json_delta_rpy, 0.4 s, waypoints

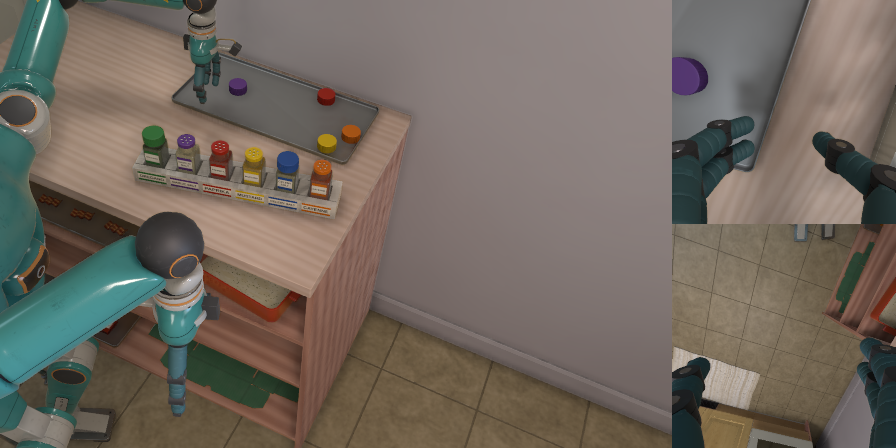R 509 -252 1150, 0 0 -100, 0 100 0, 126, tips 0 -75 146, 12 74 147, -12 74 147. L 380 523 978, 0 -1 -100, -8 -100 1, 51, tips 0 34 145, 12 -34 147, -12 -34 147. Base. Camera 666 -685 1947, 3 65 -76, 100 5 8

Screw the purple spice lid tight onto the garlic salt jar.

{"right": {"position": {"x": 0.2, "y": 0.0, "z": 0.0}}, "left": {"position": {"x": 43.9, "y": 97.1, "z": -30.5}, "rotation": {"roll": 0.5, "pitch": -0.3, "yaw": 43.0}, "thumb": {"thumb_x": 0.0, "thumb_y": 0.3, "thumb_z": 0.0}, "index": {"index_x": 0.0, "index_y": -0.3, "index_z": 0.0}, "middle": {"middle_x": 0.0, "middle_y": -0.2, "middle_z": 0.0}}, "base": {"forward": 0.5, "left": -0.2, "turn_left": 0.0}}
